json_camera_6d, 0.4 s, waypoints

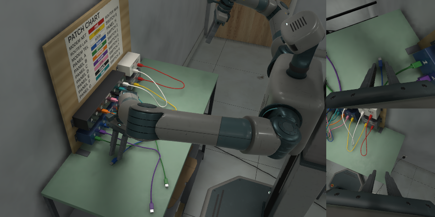R 236 -364 1576, -32 69 65, 9 -66 74, 34. L -202 198 1293, -25 90 35, -84 -38 39, 32. Base. Camera 1054, 2 -74 -67
{"right": {"position": [0.236, -0.364, 1.576], "rotation": [-0.942, -0.298, -0.155, 0.088, -0.664, 0.742], "gripper": 0.034}, "left": {"position": [-0.202, 0.198, 1.293], "rotation": [-0.488, 0.194, -0.851, -0.837, -0.380, 0.393], "gripper": 0.032}, "base": [0.000, 0.000, 0.000]}

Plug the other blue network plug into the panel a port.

{"right": {"position": [0.236, -0.364, 1.576], "rotation": [-0.942, -0.299, -0.156, 0.088, -0.664, 0.742], "gripper": 0.034}, "left": {"position": [-0.206, 0.215, 1.301], "rotation": [-0.492, 0.193, -0.849, -0.834, -0.383, 0.396], "gripper": 0.032}, "base": [0.000, 0.000, 0.000]}
